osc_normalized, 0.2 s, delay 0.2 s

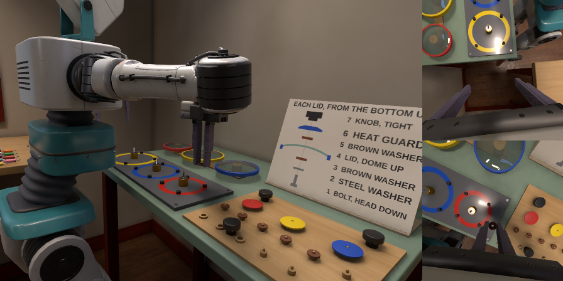R 294 -302 103, -1 0 -100, 23 -97 0, 23. L 329 377 135, 0 -17 -99, -100 0 0, 128. Base. Camera -190 -850 308, 67 71 -19, 73 -68 4

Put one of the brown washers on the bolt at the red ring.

[0.013, 0.176, -0.002, -0.001, 0.005, 0.012, 0.70, 0.000, 0.000, 0.000, 0.000, 0.000, 0.000, -1.00, 0.000, 0.000, 0.000]
